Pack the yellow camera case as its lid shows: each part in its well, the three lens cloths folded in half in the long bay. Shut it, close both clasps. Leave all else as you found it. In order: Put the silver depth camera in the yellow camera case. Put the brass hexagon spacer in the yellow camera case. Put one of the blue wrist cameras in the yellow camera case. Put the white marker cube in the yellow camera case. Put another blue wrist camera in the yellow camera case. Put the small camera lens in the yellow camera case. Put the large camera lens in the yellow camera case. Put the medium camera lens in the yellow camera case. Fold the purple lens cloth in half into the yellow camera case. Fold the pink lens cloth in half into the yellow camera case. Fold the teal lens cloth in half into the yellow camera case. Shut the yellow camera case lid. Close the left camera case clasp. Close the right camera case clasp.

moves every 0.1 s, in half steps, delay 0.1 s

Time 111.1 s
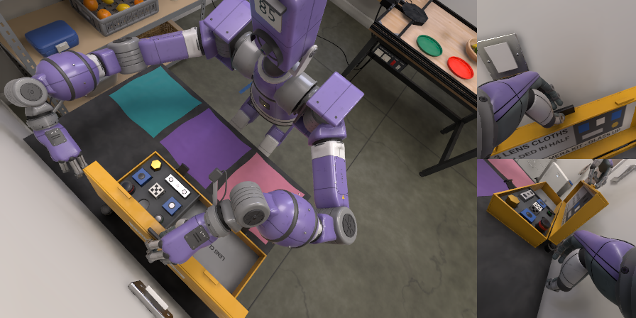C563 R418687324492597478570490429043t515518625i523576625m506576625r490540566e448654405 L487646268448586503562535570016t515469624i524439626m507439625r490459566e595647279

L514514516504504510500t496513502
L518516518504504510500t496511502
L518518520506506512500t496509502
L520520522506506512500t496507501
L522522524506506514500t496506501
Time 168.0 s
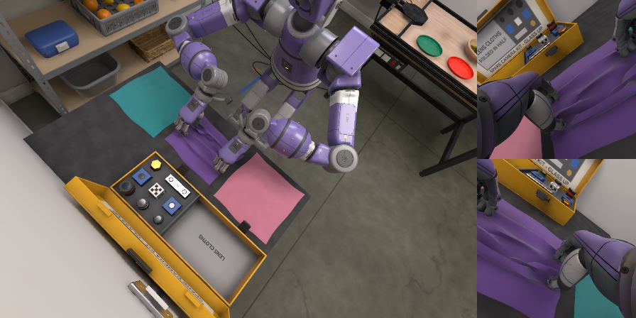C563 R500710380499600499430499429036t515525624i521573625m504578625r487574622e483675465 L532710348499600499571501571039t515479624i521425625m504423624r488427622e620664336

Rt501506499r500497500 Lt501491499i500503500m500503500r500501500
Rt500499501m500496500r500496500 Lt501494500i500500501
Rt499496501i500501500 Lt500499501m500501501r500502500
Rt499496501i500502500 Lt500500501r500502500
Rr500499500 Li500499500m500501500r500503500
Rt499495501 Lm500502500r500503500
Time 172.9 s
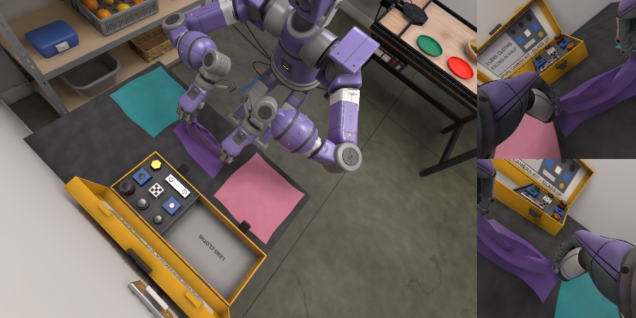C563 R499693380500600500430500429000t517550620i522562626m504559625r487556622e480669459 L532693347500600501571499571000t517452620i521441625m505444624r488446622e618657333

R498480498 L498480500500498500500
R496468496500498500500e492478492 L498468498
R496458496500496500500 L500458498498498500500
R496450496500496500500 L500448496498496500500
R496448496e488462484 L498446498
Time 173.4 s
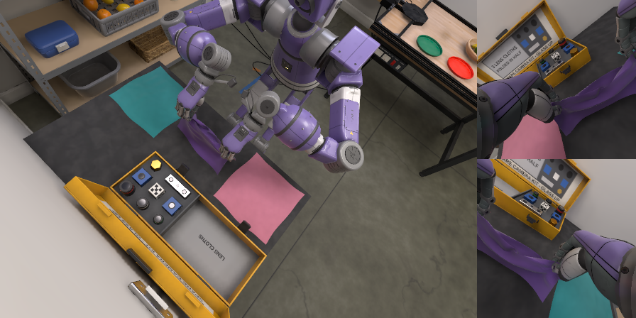C563 R498684379500600500431500428000t517550620i522562626m504559625r487556622e479664457 L532684347500600500569500572000t517452620i521441625m505444624r488446622e616652332

R496446494500496500500e484448488 L498446498500496500500
R494444494e484442490 L498446498
R494448496500496498500e486442496 L498450496500498500500
R496454496e488446498 L500452496500496500500
R498464496500498500500e492458498 L500464498
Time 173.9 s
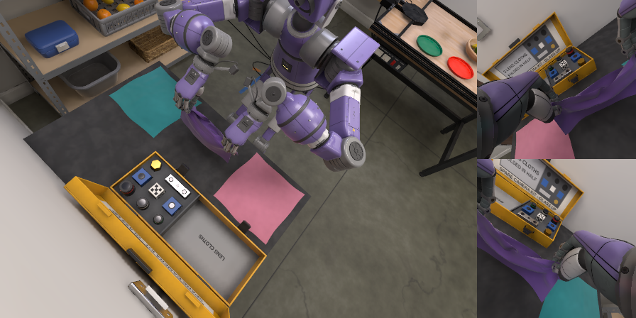C563 R497670377500600500433500426000t517550620i522562626m504559625r487556622e475650455 L532670346500600500567500574000t517452620i521441625m505444624r488446622e613645331

R498476498e496472498 L500476500
R498486498e498486498 L498488500
Re500494498
L500500500
hold
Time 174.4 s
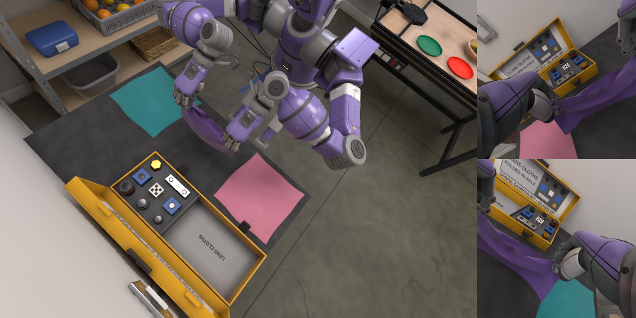C563 R497667377500600500433500425000t517550620i522562626m504559625r487556622e474646454 L531667346500600500566500575000t517452620i521441625m505444624r488446622e612643331

hold
hold
hold
hold
hold
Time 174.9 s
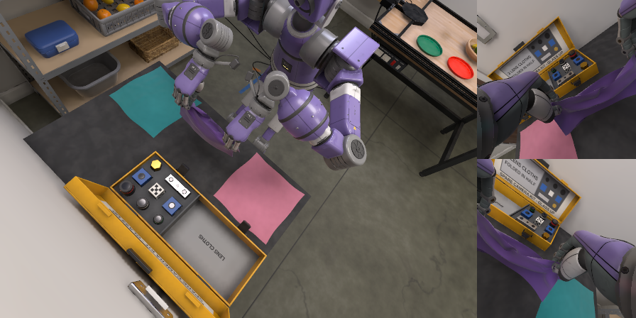C563 R497667377500600500434500425000t517550620i522562626m504559625r487556622e474646454 L532667346500600500566500575000t517452620i521441625m505444624r488446622e612643331

hold
hold
hold
hold
hold
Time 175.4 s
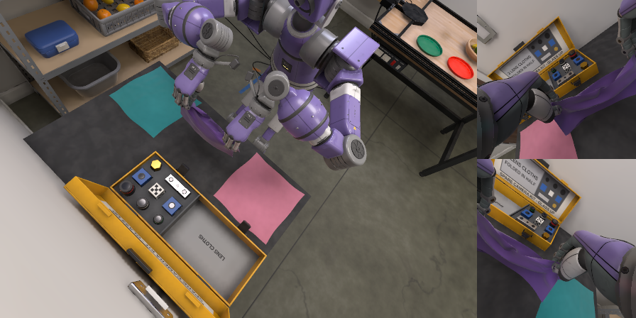C563 R497667377500600500433500425000t517550620i522562626m504559625r487556622e474646454 L532667346500600500566500575000t517452620i521441625m505444624r488446622e612643331

hold
hold
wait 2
R500508500 L500508500
R500516500 L500516498
R498528498 L498528498
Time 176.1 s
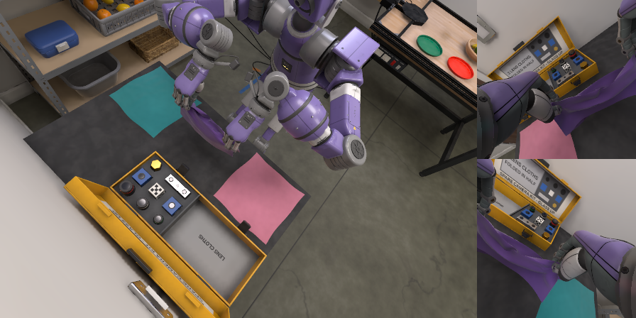C563 R497668377500600500433500425000t517550620i522562626m504559625r487556622e474647455 L532669346500600500566500575000t517452620i521441625m505444624r488446622e612644331

R498536498 L496536496
R496542498 L498542496
R498546496 L498544496
R498548496 L498546498e508518502
R498546498498500502500 L498546496498500500500e508516502
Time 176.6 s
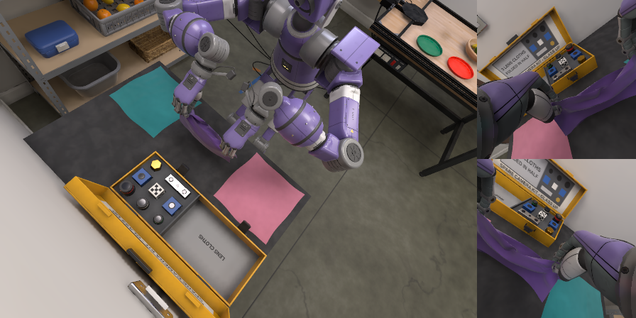C563 R496680376500600500434500425000t517550620i522562626m504559625r487556622e475653457 L531680345500600500566500575000t517452620i521441625m505444624r488446622e614650332

R500544500 L500544500e510516502
R504544504 L504542504e510520504
R508540510 L510540510
R514538514 L514540514
R516538516 L516540516
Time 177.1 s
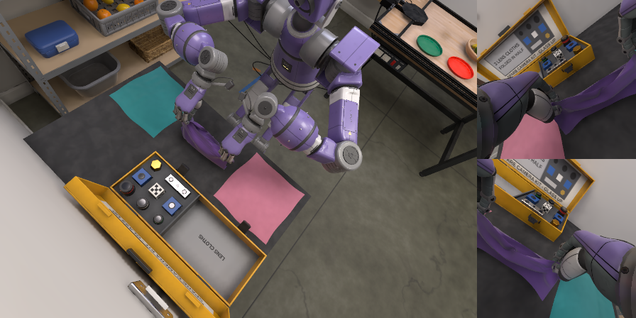C563 R498691378499600499433499425000t517550620i522562626m504559625r487556622e476659460 L532691347500600499567501575000t517452620i521441625m505444624r488446622e617655333

R514538516 L514538516
R512542514 L512540514
R510544510e502514514 L510544510
R506542506 L506542506
R504538506 L504540504
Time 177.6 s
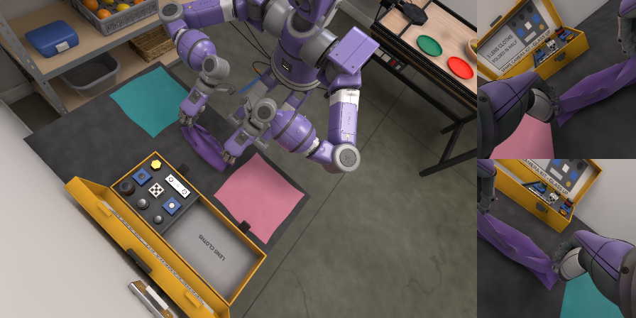C563 R501702381499600499434499425000t517550620i522562626m504559625r487556622e477664464 L535702350500600499566501575000t517452620i521441625m505444624r488446622e620661335

R502532504 L504532504
R502522502 L502520502
L500510500e502498500
R500504500 L500504500
hold
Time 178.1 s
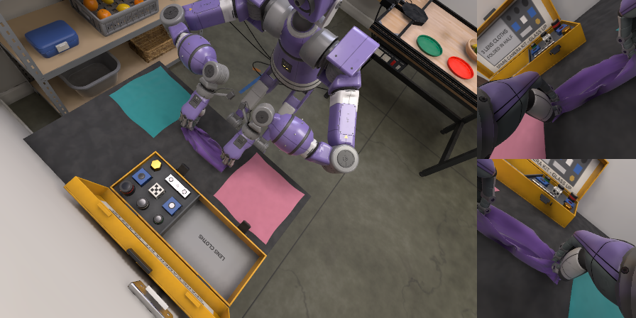C563 R501707382499600499434499425000t517550620i522562626m504559625r487556622e478666465 L536707350500600499566501575000t517452620i521441625m505444624r488446622e621663335

hold
Lm500506497
Rt500509495i498486495m500497498r500503500 Lt501488494i499513495m500502499r500497500
Rt499489502i499499498m500506499r500512500 Lt499508502i500499499m499491501r500491500
Rt498472505i499511500m500513500r500516500 Lt498526504i500487500m500483501r500482500
Rt498468505i500514500m500515501r500512500 Lt498530504i500484500m500482501r500486500
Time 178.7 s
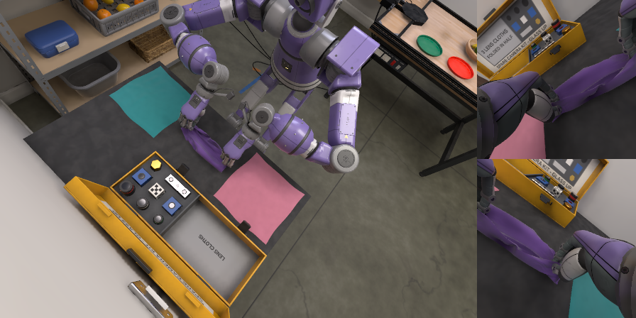C563 R501707382499600499433499425008t516541621i521562624m504564624r487566622e478666465 L536707350500600499566501575008t516460622i521438625m504436625r488437622e621663335

Rt499476503r500510500 Lt499524502r500490500
Rt500490500 Lt500510500m500496500r500493500
hold
Lr500497500
hold
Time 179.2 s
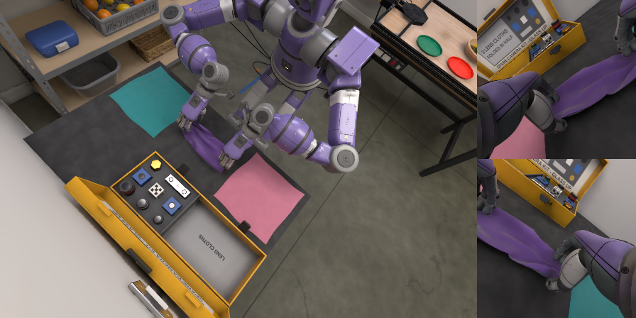C563 R501707382499600499433499425042t515518624i521575625m504575625r487576622e478666465 L536707350500600499566501575043t515482624i521424625m504425625r488424622e621663335

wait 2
R500492500 L498492500
R500482498 L498482500
R498472494500498500500 L496472500
R496466490 L490468496500500502500
R490468484 L482470488
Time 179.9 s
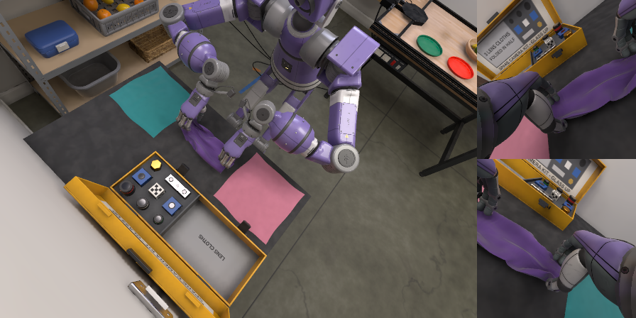C563 R501703381499600499434499425042t515518624i521575625m504575625r487576622e477665464 L535703350500600499566501575043t515482624i521424625m504425625r488424622e620661335

R484474476 L476476480
R478484468 L472484476
R478492468 L470492476
R482500474 L476500482
R490504482 L484504488
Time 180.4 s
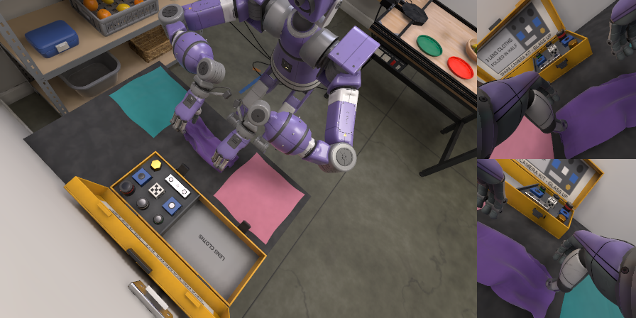C563 R496698373499600500434499425042t515518624i521575625m504575625r487576622e477662459 L528698345499600499566501575043t515482624i521424625m504425625r488424622e615659334

R496502492 L492502494
R498500498
hold
L500500500
hold
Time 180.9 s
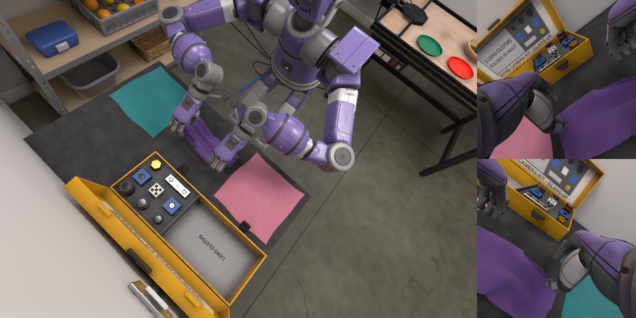C563 R495698372499600499434499425042t515518624i521575625m504575625r487576622e477662458 L527698344499600499566501575043t515482624i521424625m504425625r488424622e614659334

hold
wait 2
R506502506 L506502504e502494498
R514506512500502498500e498498504 L512506510500502500500
R522510520500504498500 L518508520502504500500
R528510526500506500500 L524512526502504498500
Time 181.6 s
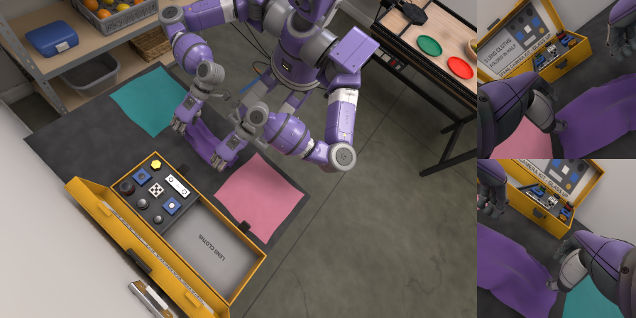C563 R498699375500600499433499426042t515518624i521575625m504575625r487576622e477662459 L529699346499600500567501574043t515482624i521424625m504425625r488424622e616659334

R532512532502506500500 L528514528500504498500
R534516534 L528516528500504500500
R528522528502504498500 L524520522
R522526522 L518526516502502498500
R512524512 L510524510
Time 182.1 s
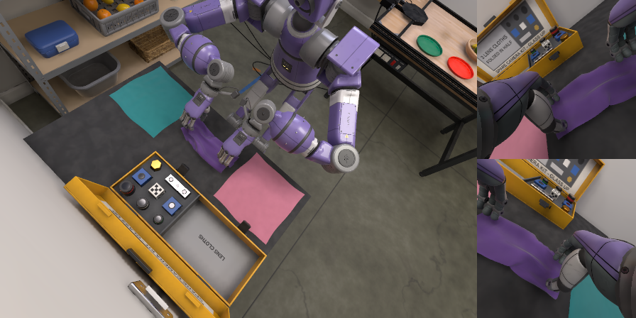C563 R505704382501600500430501429042t515518624i521575625m504575625r487576622e479666461 L535704352500600500569500572043t515482624i521424625m504425625r488424622e620662335

R506520506 L504518506
R502512502 L502512502
hold
L500500500
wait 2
R500502500 L500502500
R500506500 L500506500
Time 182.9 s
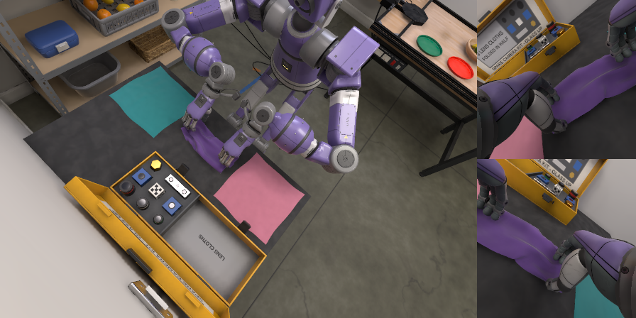C563 R506707383501600500430501429042t515518624i521575625m504575625r487576622e479668462 L536707353500600501570499572043t515482624i521424625m504425625r488424622e621664336

R500508500 L500508500
R500506500 L500508500
R500506500 L500506500
R500506500 L500506500
hold
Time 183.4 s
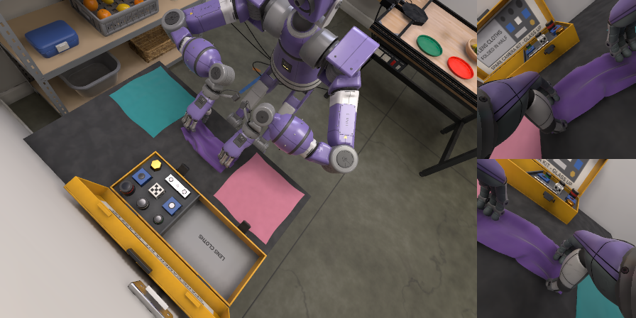C563 R506709383501600500430501429042t515518624i521575625m504575625r487576622e479669462 L536709353500600501570499572043t515482624i521424625m504425625r488424622e621664336

R500502500t500500501 L500502500
hold
Rt499500501
hold
R500502500 L500502500
R500504500 L500504500
Rt500500499 L500506500
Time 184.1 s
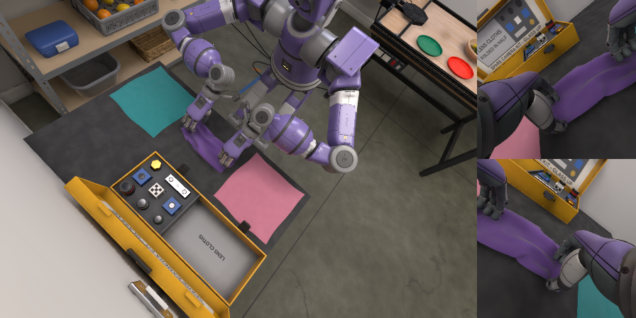C563 R506709383501600500430501429043t514518625i521575625m504575625r487576622e480669462 L536709353500600501570499572043t515482624i521424625m504425625r488424622e621665336

R500504500 L500508500
R500506500 L500508500500500500500m500499501
R500506500500500500500
Rm500501500
R500506500 Lm499498501
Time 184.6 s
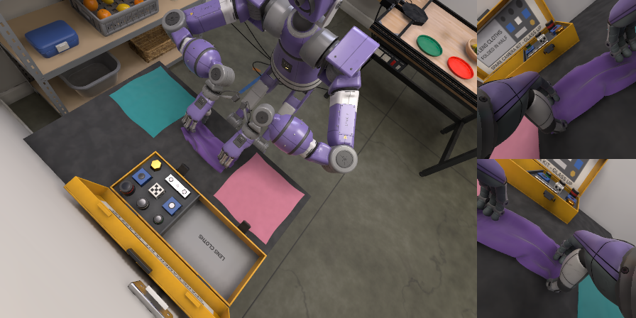C563 R506709383500600500430500429042t515518624i521575625m504575625r487576622e480669463 L536710353499600500570501572042t515482624i521425625m504426625r488424622e621665336

hold
Rm500501501 Lm500497501
Lm500497501
hold
R500506500 Lm500497501
R502506500t500505500i500496500m500496500r500494500 L502508500t500495500i500504500m500503501r500505500
R504506502500500500500 L504508502500502498500m500504500
R504506504i500496500r500494500 L506506504498502500500i500504500m500504500r500505500
R506506506498500502500t500504500i500496500m500496500r500494500 L508506506t500496500i500505500m500505500r500505500
R506506508i500495500r500494500 L508508506500500500500r500505500
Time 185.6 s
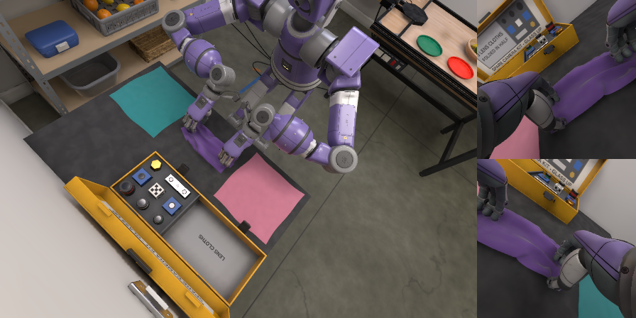C563 R507710383499600498430498429035t515523624i521573625m504572625r487569622e480670463 L536710353498600498570503571035t516477624i521427625m504428625r488430622e622665336

R506506508t500503500i500495500m500496500r500494500 L506506506t499497500i500505500m500505500r500505500
R506506506t500504500i500495500m500496501r500494500 L508506506t499497500i500506500m500505500r500505500
R506506506i500494500m500496501r500494500 L508508506t500497500i500506500m500505500r500505500
R506506506t500504500m500496500r500494500 L508508506t500496500i500507500m500505500r500505500
R506508506t500504501i500493500m500495500r500494499 L508508508t500496500i500503499m500505500r500505500
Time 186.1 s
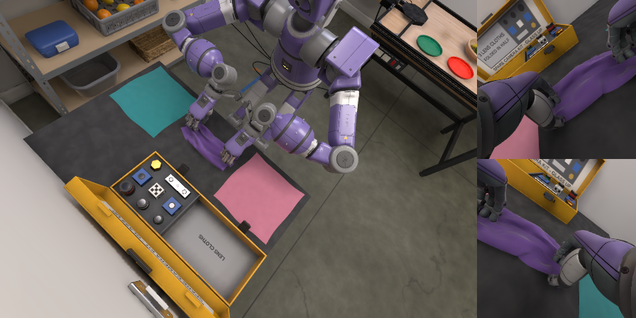C563 R508709384498600498430497429025t515528624i521568626m504567626r487559622e480670463 L537709354498600498570504571025t515473624i521431626m504434625r488438622e623666336

R506508508t500504500i500493499m500494499r500494499 L508506508t500496500m500505500r500505500
R506506508t500505500i500497499m500495500r500494500 L506506506t500496500m500505500r500505500
R506506508t500506500m500495500r500495500 L506506504t500497500m500505500r500505500
R506506506t500505500m500495500r500495500 L506506506t500496500i500499500m500506499r500505500
R506506506t500505500m500495500r500495500 L508506506t500496500m500501499r500506500
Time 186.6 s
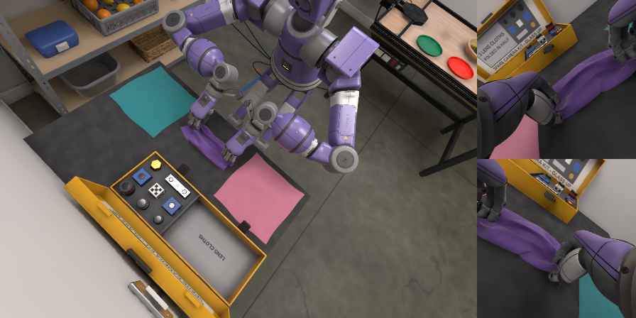C563 R509710386498600498430497429014t515534625i521565625m504561625r487550622e480671464 L538710356498600498570503571016t515467624i521433625m504439626r488445622e623666337

R506506506t500506500m500495500 L506508508t500496500r500506500
Rt500506500m500494500 L506506506t500496500m500499500r500506500
R504506504t500506499m500499499 Lt500496500i500499500
Rt500507499
Rt500506499 L502508502t500496500
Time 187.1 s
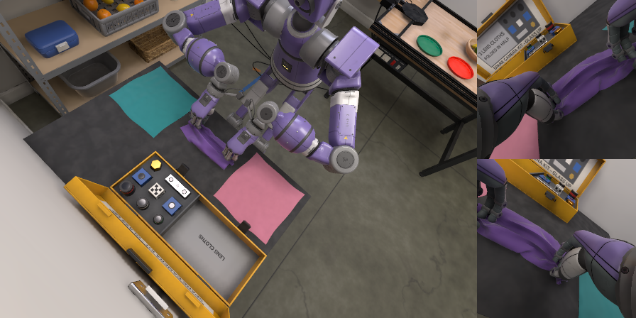C563 R509710386498600498430497429006t515542625i521565625m504559625r487547622e480671464 L539710356498600498570503571013t515462624i521431625m504437625r488452622e623666337

Lt500495500i500499500
Rt500504500m500499500
Rt501509496i499494499m500496499r500510500 Lt500493500m500501500
Rt502521490i499487496m501493497 Li500499500
Rt504529483i499481494m501489496 Lt500493499
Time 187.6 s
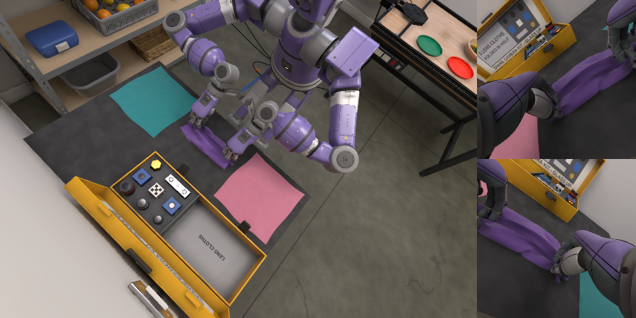C563 R510710386498600498430497429000t516547624i521564625m504560625r487554622e480671464 L539710357498600498570503571010t515459626i521430625m504437626r488453622e623666337

Lt501484494i500508499m500507498r500488499
Lt503473488i500515497m501510497
Rt503527485 Lt504466482i500519494m501512495r500491500
Lt504469484m501512496
Li499516495
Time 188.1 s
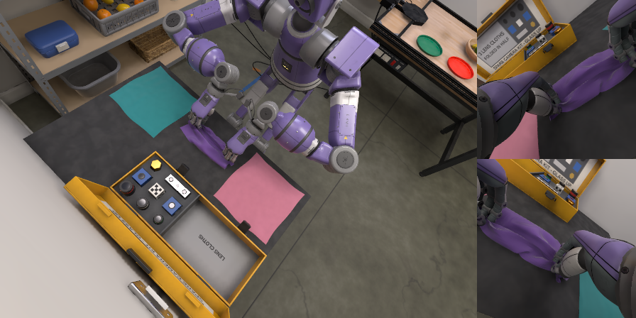C563 R510710386498600498430497429000t516547623i521563625m504560625r487557622e480671464 L539710356498600498570503571000t515451624i521435625m504438625r488442622e623666337

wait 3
L502506502
R502504502
R502502502 L502504502
R500500502 L502502502
R500496500 L502498502
R500490500 L502492502r500501500
R502484500 L502486500m500514495
R498480498r500499500 L498480498
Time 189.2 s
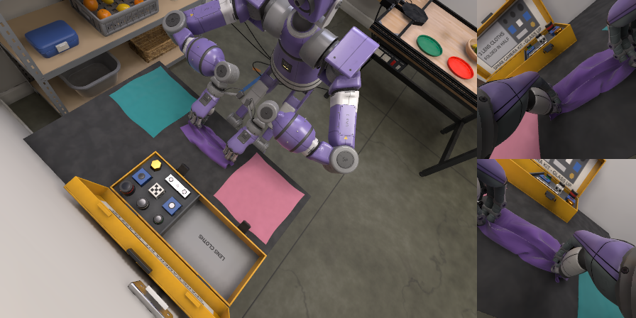C563 R510708387499600498430498429000t516547623i521562625m504559626r487557622e480670463 L540708357499600498570502571000t515451624i521436625m504437626r488442622e623665336

R494474496m501490495 L496474496500498500500i499516495
R492464492 L494466494
R490456490500498500500 L492456492t504469484
R488448490i499484494 L490448490500498500500
R488446490502498500500e490468486 L490446490m501514494e482470490
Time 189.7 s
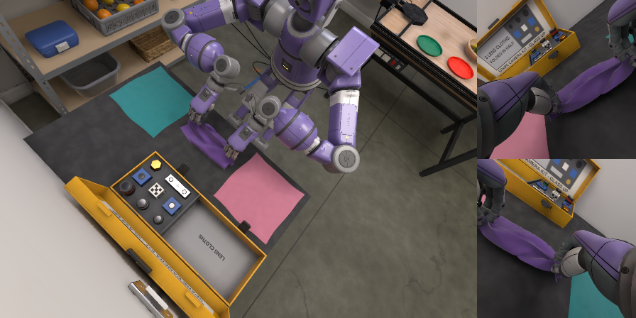C563 R508699385499600498431498428000t516547623i521562625m505559625r487556622e478666461 L538699355498600498569502572000t515451624i520436625m503437626r488443622e620662335

R488446488e488466484 L490446490500498498500i500516494
R486448488500498500500 L490446490
R486446488 L490446490502498500500
R488444488500498500500 L488446490r500501500
R488446488 L490448488500498500500
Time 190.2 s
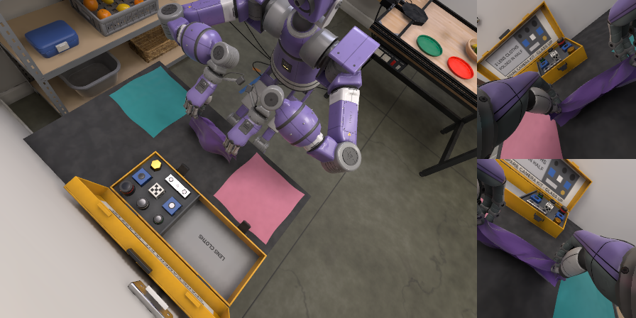C563 R504685382499600499432498427000t516547623i520562625m505559625r487556622e476658457 L535685353499600499568502573000t515451624i521436625m503438626r488443622e616654333

R486446488500498500500e492460488 L490446488
R486448488500496500500e490450492 L490448490500498498500
R488448490e492450492 L488448490
R488454490e494456494 L490454492500498500500
R490464492e496458498 L494462494e492466496
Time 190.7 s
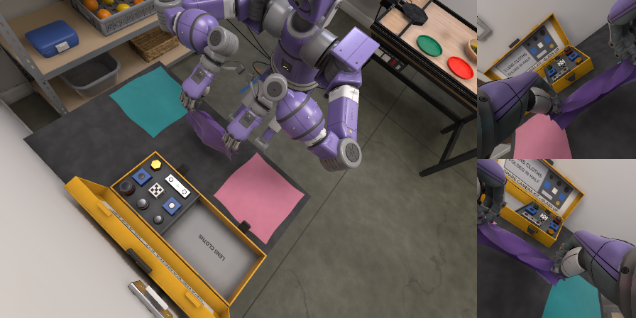C563 R501670379499600499433498426000t516547623i520562625m505559625r487556622e474646454 L532671350500600499567501574000t515451624i521436625m503438626r488444622e610647332

R494478496e496468502 L496478496500498500500e500470496
R498490498 L498490498
hold
hold
hold
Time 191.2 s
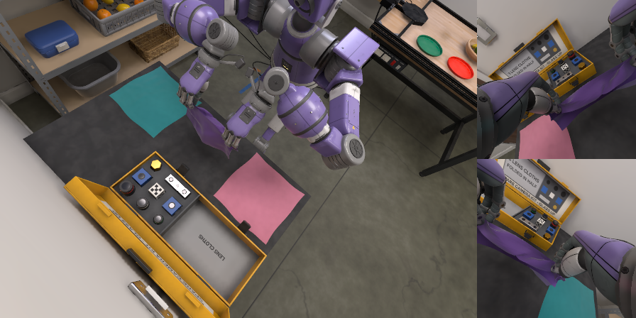C563 R500666378499600499433498426000t516547623i520562625m505559625r487556622e474642454 L532666349500600499566501575000t515451624i521436625m503438626r488444622e610643331

hold
hold
hold
hold
hold
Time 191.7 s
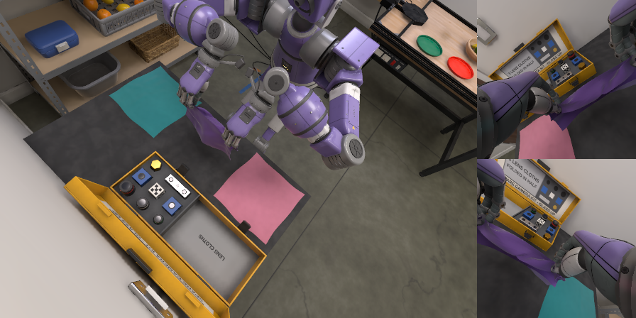C563 R500666378499600499433498426000t516547623i520562625m505559625r487556622e474642454 L532666349499600499566501575000t515451624i521436625m503438626r488444622e610643331

hold
hold
hold
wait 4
B501502500
B502506500
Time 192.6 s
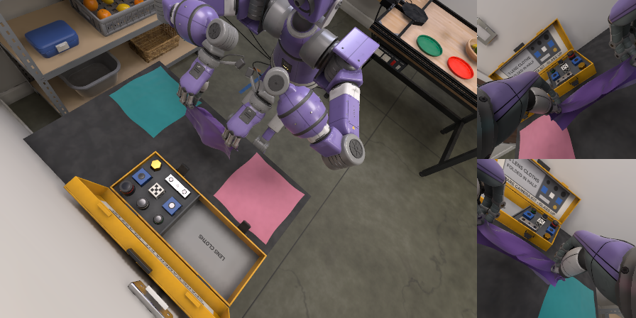C563 R500666378499600499433498426000t516547623i520562625m505559625r487556622e474642454 L532666349500600499566501575000t515451624i521436625m503438626r488444622e610643331

R500500498502498500500 B503511500
B504515500
R502500498500500500500 B505519500
B506523501
B507527501
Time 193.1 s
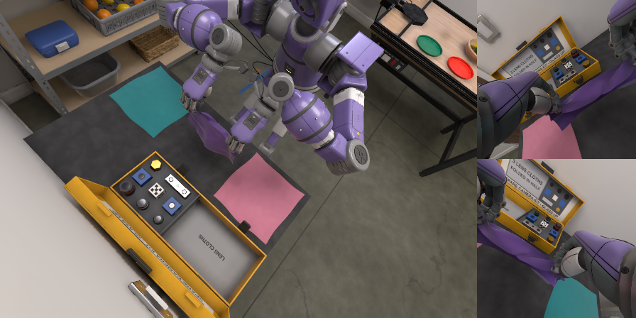C563 R504666371499600499434499425000t516547623i520562625m505559625r487556622e479642446 L536666343500600499566501575000t515451624i521436625m503438626r488444622e615643324

R500500500 B508531500
B509533500
B509534500
B509536501
B510538501
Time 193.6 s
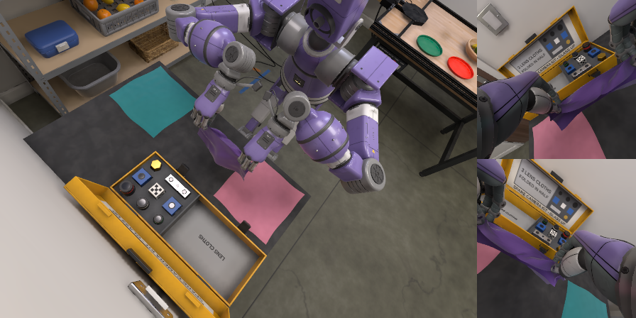C563 R514666356499600499434499425000t516547623i520562625m505559625r487556622e489642431 L546666328500600499566501575000t515451624i521436625m503438626r488444622e625643308

B510538501
B510538500
B510537500
L500500500 B510537500
B509534501
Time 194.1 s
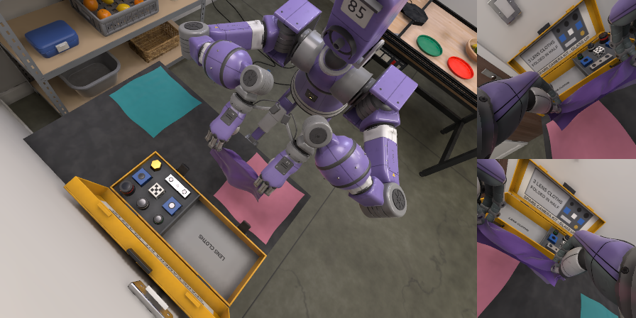C563 R526666338499600499434499425000t516547623i520562625m505559625r487556622e500642413 L558666310499600499566501575000t515451624i521436625m503438626r488444622e637643291

B508533501
B508529500
B507527500
B506523500
B505519500
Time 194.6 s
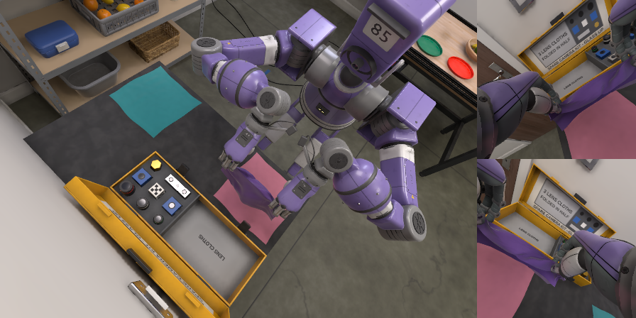C563 R535666324499600499434499425000t516547623i520562625m505559625r487556622e509642400 L567667296499600499566501575000t515451624i521436625m503438626r488444622e646643278

B504515500
B503510500
B501505500
hold
hold
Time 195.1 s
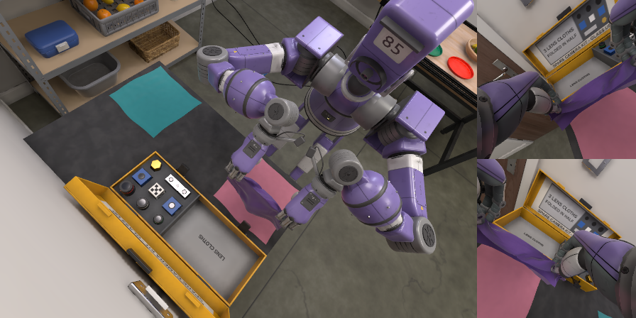C563 R539666319499600499434499425000t516547623i520562625m505559625r487556622e512642396 L571667291499600499566501575000t515451624i521436625m503438626r488444622e649643274

hold
hold
hold
hold
hold
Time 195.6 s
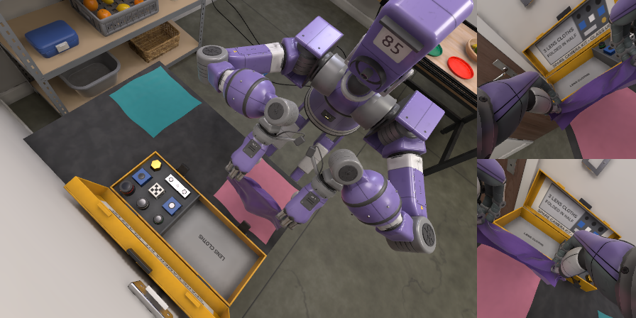C563 R539666320499600499434499425000t516547623i520562625m505559625r487556622e512642396 L570667291499600499566501575000t515451624i521436625m503438626r488444622e649643274

hold
hold
hold
hold
hold
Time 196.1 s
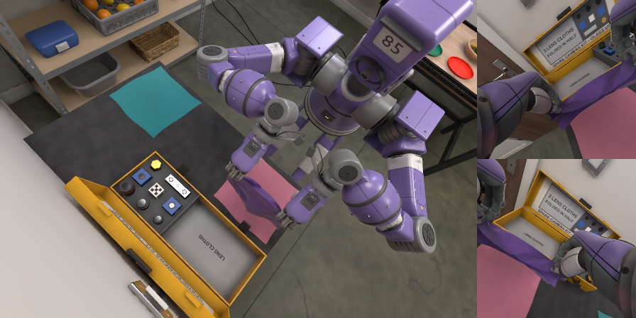C563 R539666320499600499434499425000t516547623i520562625m505559625r487556622e512642396 L570667291499600499566501575000t515451624i521436625m503438626r488444622e649643274

hold
hold
R494498494 L494498494
R488498486 L488498486
R480496478498500502500 L480496478498500502500
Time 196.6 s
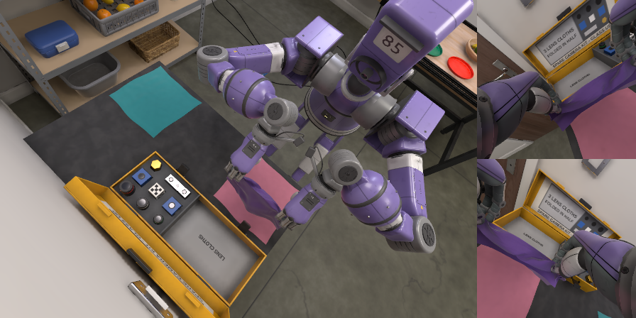C563 R537666318499600499434499425000t516547623i520562625m505559625r487556622e512642395 L569666290500600499566501575000t515451624i521436625m503438626r488444622e648643274

R472494472 L474494472
R468494466496500502500 L468492466496500502500
R466494464 L466492464496500504500
R466496464498500502500 L466496464
R466498464498500502500 L466498464498502504500
